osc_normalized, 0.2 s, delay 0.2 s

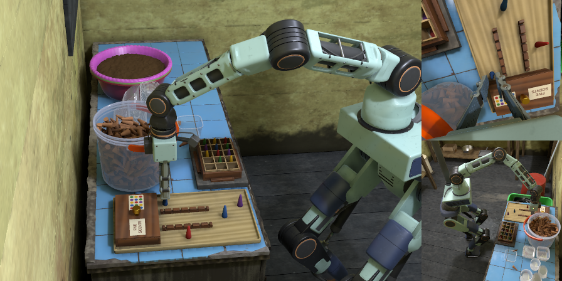R 580 -227 58, 0 1 -100, 36 93 1, 20. Base. Camera 1174 1014 1109, -43 -72 -54, -87 49 3

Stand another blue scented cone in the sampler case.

[0.000, 0.000, 0.000, 0.000, 0.000, 0.000, 0.71, 0.000, 0.000, 0.000]
